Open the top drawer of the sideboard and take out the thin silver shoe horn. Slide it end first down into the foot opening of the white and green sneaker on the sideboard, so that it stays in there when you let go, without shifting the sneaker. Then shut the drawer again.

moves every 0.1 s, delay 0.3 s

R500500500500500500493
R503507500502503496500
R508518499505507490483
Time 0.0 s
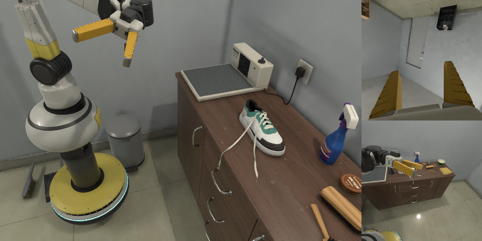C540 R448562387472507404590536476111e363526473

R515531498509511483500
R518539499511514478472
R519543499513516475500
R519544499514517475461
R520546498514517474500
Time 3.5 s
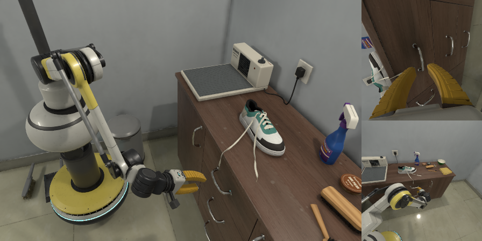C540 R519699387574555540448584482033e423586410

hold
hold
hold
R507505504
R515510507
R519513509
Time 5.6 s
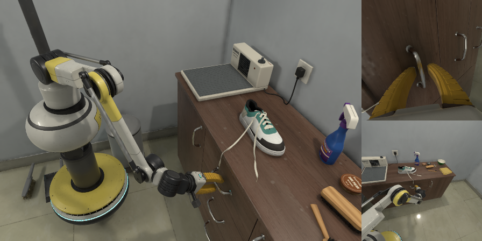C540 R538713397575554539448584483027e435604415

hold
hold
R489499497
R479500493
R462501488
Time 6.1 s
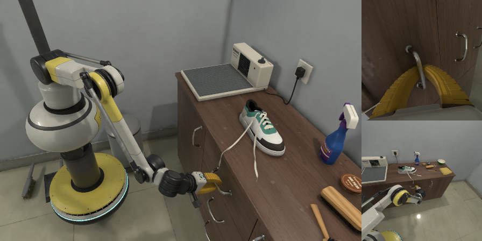C540 R539713397575554539448584483004e435604416

R448501484
R440501482
R439501481
R441501482
R441501481
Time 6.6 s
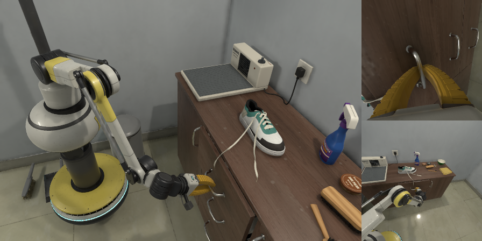C540 R528713394575554539448584483005e431601412

R440501481
R440501481
R440501481
R440501481
R440501481
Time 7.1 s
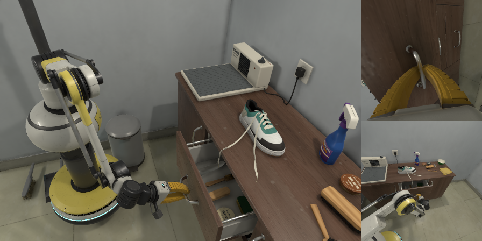C540 R502713385575554539449584483005e419597402

R442501481
R446501482
R452501484
R462501487
R472501490
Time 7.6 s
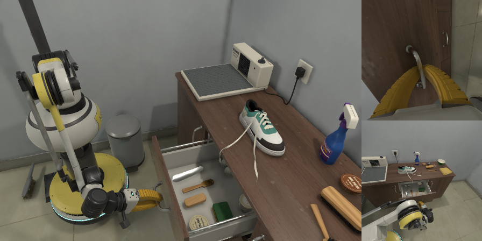C540 R475713377575554539448584483005e404595393

R483500494
hold
hold
R493501497
hold
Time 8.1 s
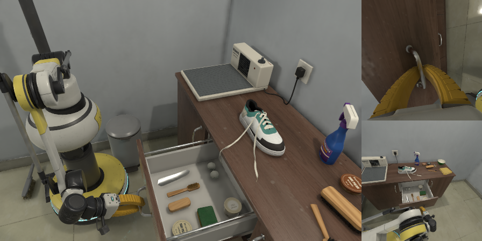C540 R461713372575554539448584483005e396594389

hold
hold
hold
hold
hold
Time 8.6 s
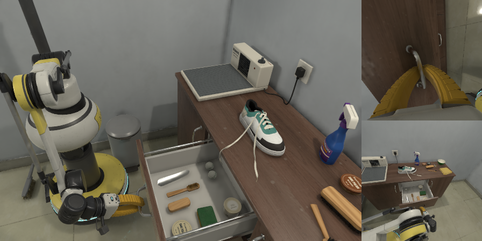C540 R461713372575554539448584483005e396594389

hold
hold
hold
hold
R500500500500500500500
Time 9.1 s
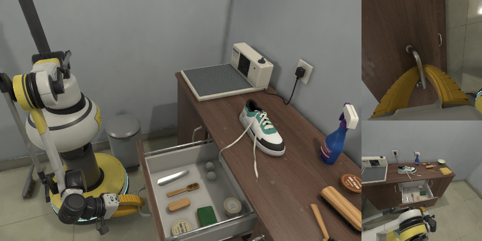C540 R461713372575554539448584483005e396594389

hold
hold
hold
R496498498
R500500500
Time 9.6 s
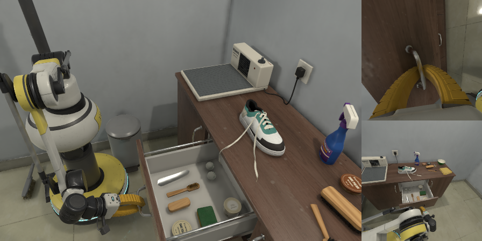C540 R462713372575554539448584483002e396594389

hold
hold
hold
R500500500
hold
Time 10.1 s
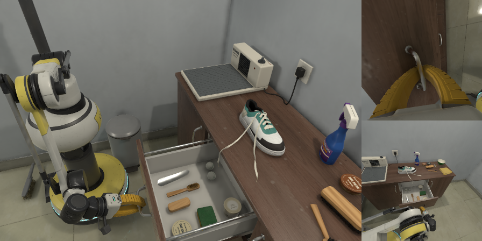C540 R462714373575554539448584483000e397595389

hold
hold
R499499500500500500530
hold
hold
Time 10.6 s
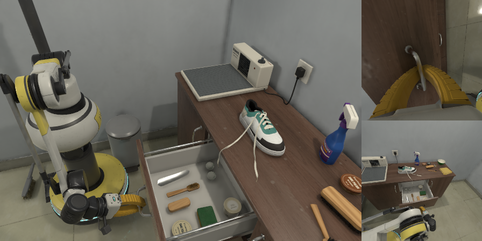C540 R462714373575554539448584483000e397595389

hold
hold
R500500500
hold
hold
R498498499
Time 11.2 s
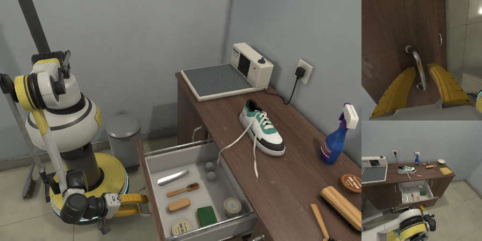C540 R462714373575554539448584483036e397595389

R486488493
R475475488499498500505
R478461490497496501500
R490452494495493502512
R501447500494491502500
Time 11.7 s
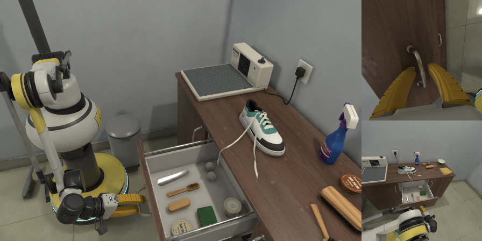C540 R459711371575554539448584483036e395593389

R507445503493490502517
R511445507492488503500
R514448512490486504504
R521455521488482504500
R527462531486479504500
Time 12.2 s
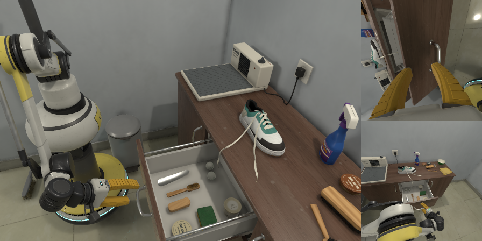C540 R456685369566561543449579467055e390570398

R532476539484477505500
R533487542484477505500
R534495544484477505500
R534499544484477505500
R534501545484477505500
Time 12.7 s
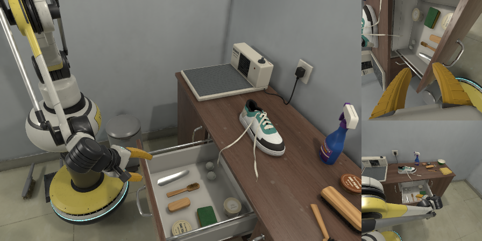C540 R468666383544577546460563433059e395551419

R534501545484477506500
R533505543484476506500
R532511539483475506500
R528522529482474506500
R524531520482474506500
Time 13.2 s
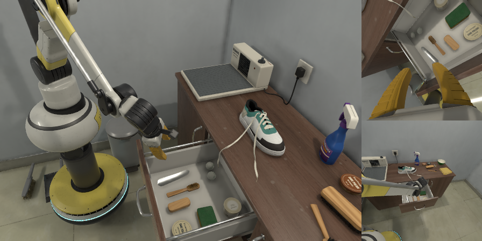C540 R485666406518592535489537408059e405545436

R519541511483475506500
R515547506484477505500
R510546503488482504500
R505540501493490503500
R502530500497496501500
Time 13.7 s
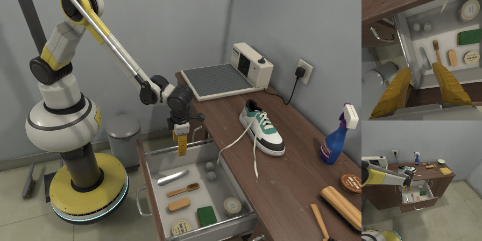C540 R498681418497600507531508405059e421551446

R501520500499499500500
R500509500
hold
R500500500500500500500
hold
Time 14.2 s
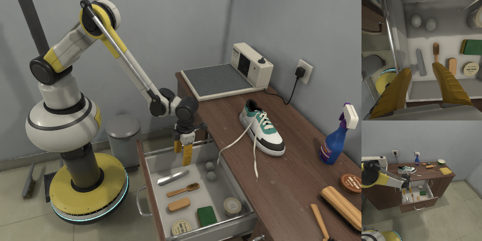C540 R500698419494600497543500410059e432563447

hold
R500512500
R500525500
R501536500
R501539500
R500540500
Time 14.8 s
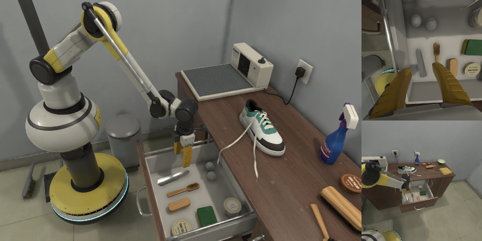C540 R500701419494600497543500410059e433564447

R500540500
R500535500
R501527500
R500518500
R500512500
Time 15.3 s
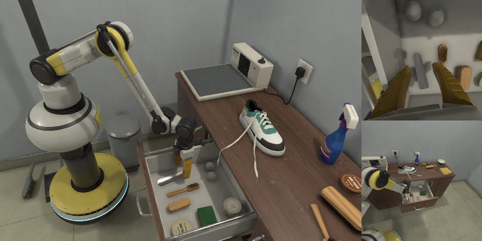C540 R500721419494600497543500410059e442579444

R500506500
hold
hold
hold
R500501500
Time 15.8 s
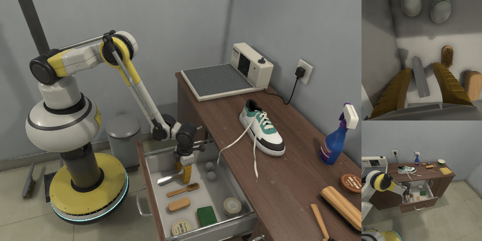C540 R500729419494600497543500410059e445586443

R500503500
R500505500
R500505500
R500505500
R500505500
R500506500
R500500500
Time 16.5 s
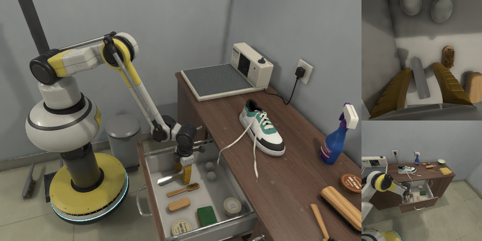C540 R500730419494600497543500410059e445588442

hold
hold
hold
hold
hold
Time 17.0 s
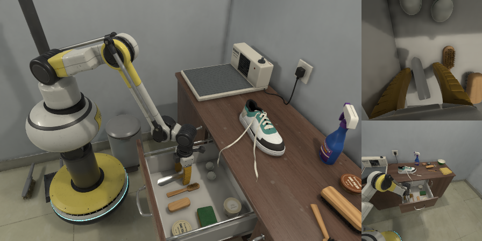C540 R500731419494600497543500410060e445588442

R500500500500500500490
R500500500500500500490
R500500500500500500490
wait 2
R500500500500500500460
R500500500500500500460
R500500500500500500463
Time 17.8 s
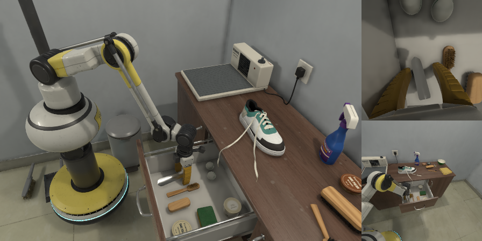C540 R500731419494600497543500410056e445588442

hold
hold
hold
R500500500
R500498500
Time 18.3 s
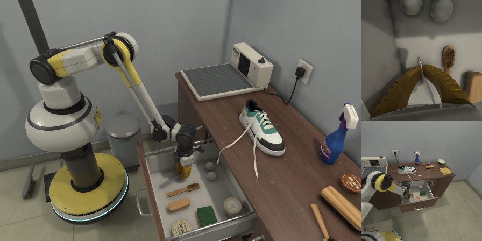C540 R500730419494600497543500410003e445588442

R500496500
R500496500
hold
R500499500
hold
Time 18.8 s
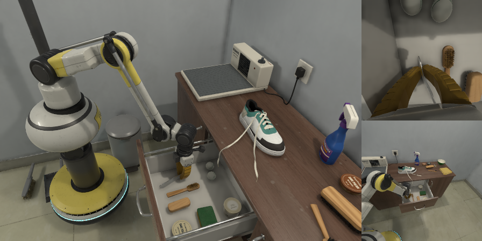C540 R500729419494600497543500410002e445587442

hold
R501486497
R502470494
R503455492500501500500
R504449492499502499500
R506444493498505496500
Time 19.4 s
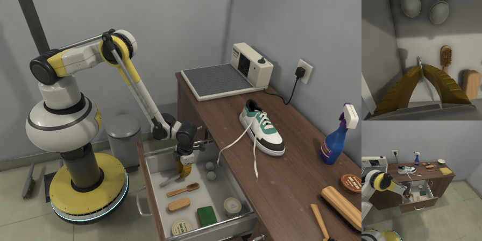C540 R500725418494600497543500410002e444585443

R508444495498509493500
R511444499497513490500
R514444502496517488500
R517445506495520486500
R519447508495521485500
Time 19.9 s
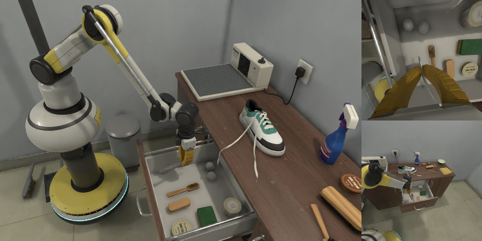C540 R504698415499600496535496406002e434566445

R522449511494522484500
R524450515494522484500
R526452517495522484500
R527452519495521484500
R527453519495521484500
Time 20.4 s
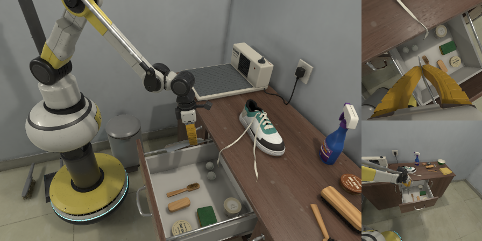C540 R513670419520597484497484401002e419548454

R529453520494522484500
R529455521494522484500
R531456523494522484500
R533460525494522484500
R536465526494522483500
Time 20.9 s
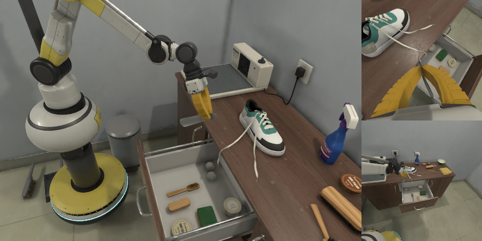C540 R526646428534587465456482412002e410539465

R539469530494522483500
R541472532494522483500
R541478533494522484500
R543481535495522484500
R543484535495521485500
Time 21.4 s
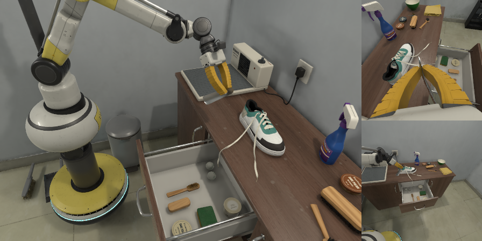C540 R543627442538573443422492438002e414542474

R542486531495519486500
R539492523495514489500
R535499514496508493500
R526503506498503496500
R517504501
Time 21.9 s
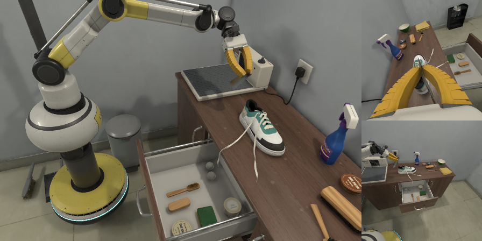C540 R564618458530559425405510470002e435561486

R508502500
R503501500
hold
hold
hold
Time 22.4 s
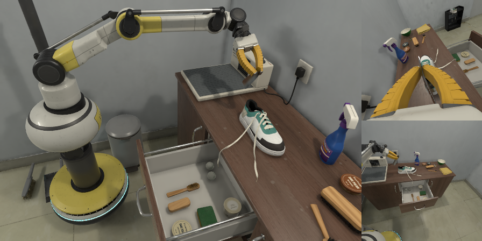C540 R574618461529555422404514474002e446580490

R501500496493500497500
R502499492486500495500
R503498491481500493500
R503498491479500493500
R503498491478500492500
R503499491478500492500
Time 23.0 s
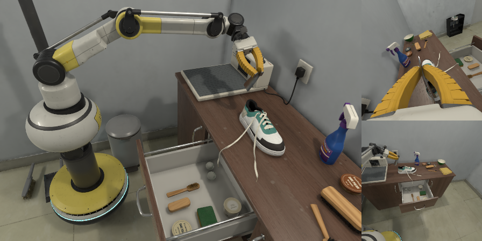C540 R575618459532544416405515472002e446580490

R503502492481501493500
R502507494486501495500
R501511496492500497500
R500512498
R500512499500500500500
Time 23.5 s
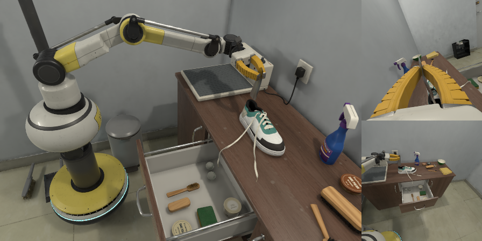C540 R576618454535508407407517467002e448587492

R501512500
R500512500
R500512500
R500512500
R500512500
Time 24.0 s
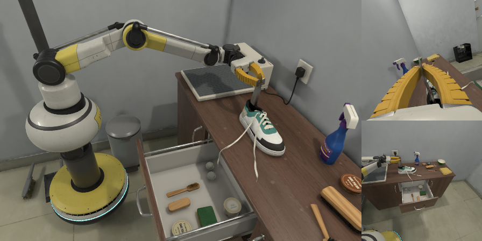C540 R577624453535502406407517466002e450592492

R500514500
R500516501
R500517500
R500516500
R500515500
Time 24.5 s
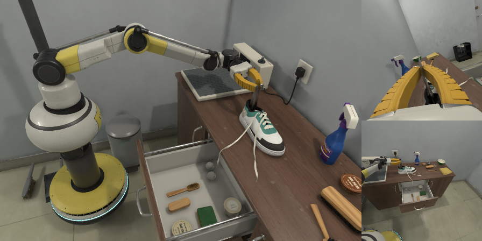C540 R577631453535502406407517466002e451596492

R500514500
R500509500
R500503500
hold
hold
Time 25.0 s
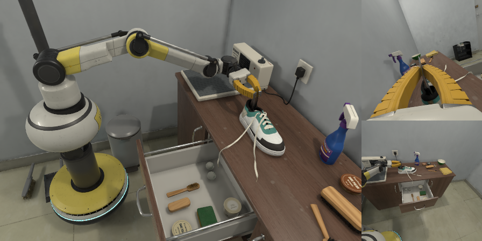C540 R576639453535502406407517466002e452601492

R500500500500500500540
R500500500500500500540
R500500500500500500540
R500500500500500500540
R500500500500500500540
R500500500500500500537
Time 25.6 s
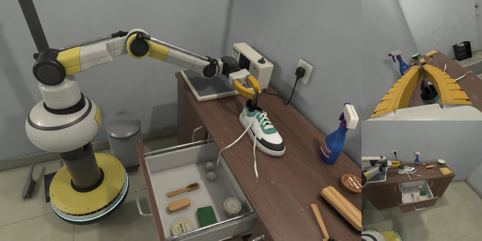C540 R576639453535503406407517466002e453602492

hold
hold
hold
hold
R495498512
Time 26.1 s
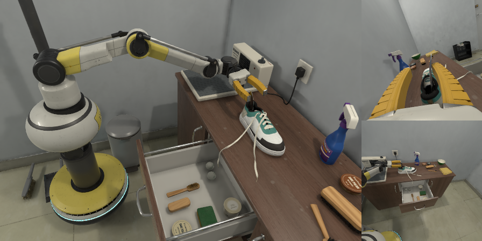C540 R576639453535503406407517466056e453602492

R491495525
R487493536
R485495534501501502486
R474497527504502508500
R462500515509504515466
R453503495513506521500
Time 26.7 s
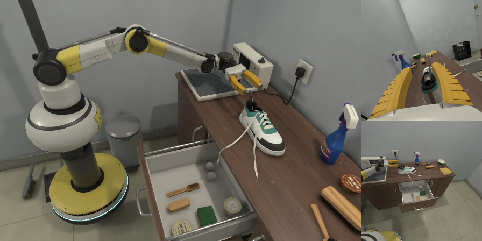C540 R573637464535503406408517466056e451599496

R449507481516507526460
R448509472517506525464
R450510469517503522480
R453512465516499517500
R456513461515495512500
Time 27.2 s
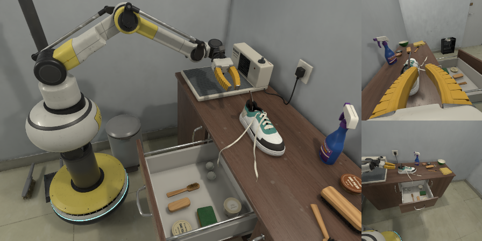C540 R551639464523530407404491473009e443577497

R460514459514491506500
R462515457514488502500
R465515457514487500500
R465515456514486499500
R464514456513486499500
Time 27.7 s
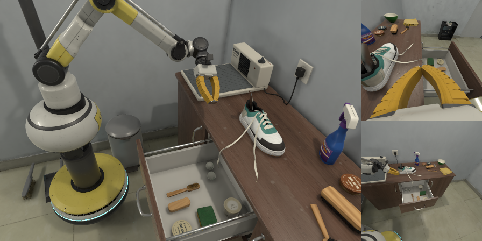C540 R529645445522556420411478460000e428554484

R465514458513486499500
R465515457513486499500
R465515457513486498500
R465514459513486498500
R464515457513486498500
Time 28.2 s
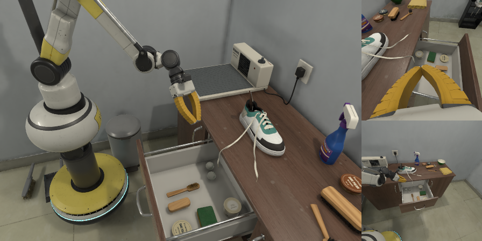C540 R511653423540572444424492436000e410539469

R464515457513486499500
R465515457512486499500
R466514458512485499500
R465514458513485498500
R466514459513485498500
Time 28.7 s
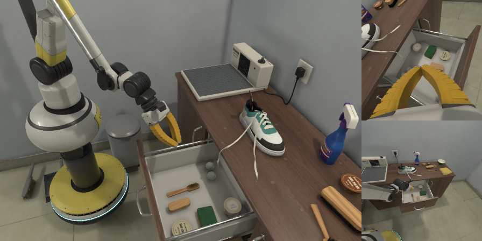C540 R493661401553580473442511419000e398535455

R464514458513485499500
R465514458512486499500
R466516459512486498500
R468524462509486495500
R471533466506487490500
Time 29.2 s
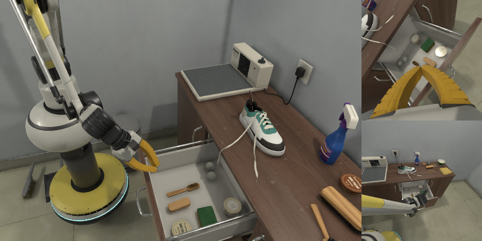C540 R475668379559580506465532412000e395541433

R480543479500491483500
R491547491496494479500
R505539500495497483500
R516526504497498491500
R521514507499499497500
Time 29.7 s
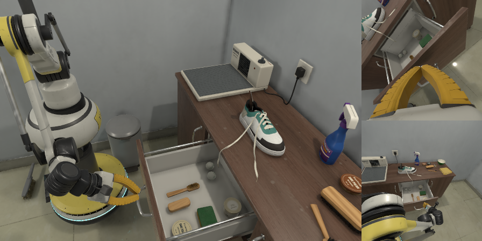C540 R461684363570566526492544410000e392561406

R522506507
R527501509
R537500512
R554499517
R560499520
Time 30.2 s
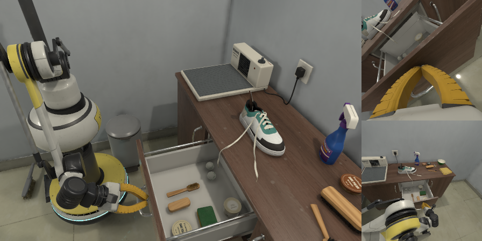C540 R468694365578558526500541409000e396576397

R562499520
R562499520
R562499520
R562499520
R563499521
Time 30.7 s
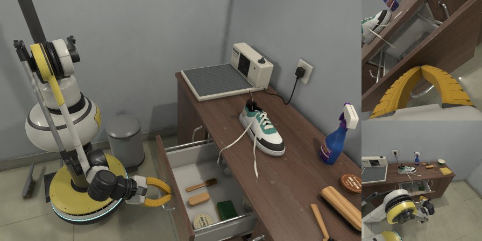C540 R492694372578558526500541409000e408577403

R562499520
R562499520
R561499520
R553499518
R544499515
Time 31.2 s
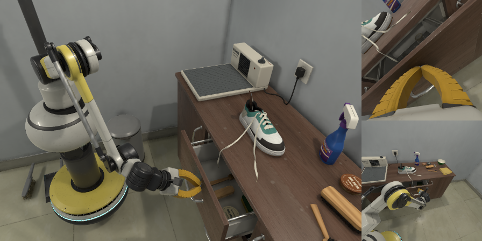C540 R519694381577558526500541409000e421581411

R533499512
R525499509
R520499508
R520499507
R521499508
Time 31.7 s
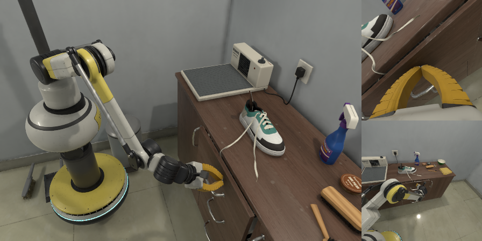C540 R539694387578558526500541409000e430586418

R521499508
R521498508
R521498508
R517498507
hold
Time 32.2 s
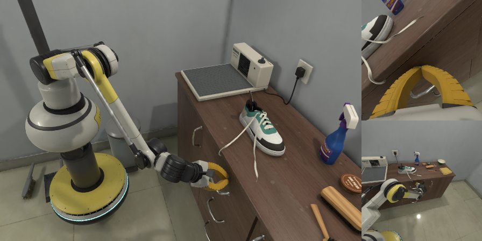C540 R544695389578557526500541409000e432588419

hold
hold
hold
hold
hold
